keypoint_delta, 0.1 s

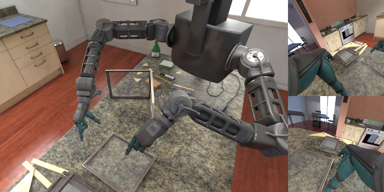R -260 699 526, 33 92 -21, -55 1 -84, 72, tips 15 -12 123, 16 105 124, 6 44 75, -10 40 67. L -16 566 368, -24 96 15, 70 6 71, 72, tips 15 12 123, 16 -105 124, 6 -44 75, -10 -41 66. Base. Camera 834, 0 67 74, 100 0 0

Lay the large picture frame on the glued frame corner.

R501522500495501496500500504t500500500i500500500m500500500r500500500 L514553491485496506501499503t500500500i500500500m500500500r500500500 B500500500
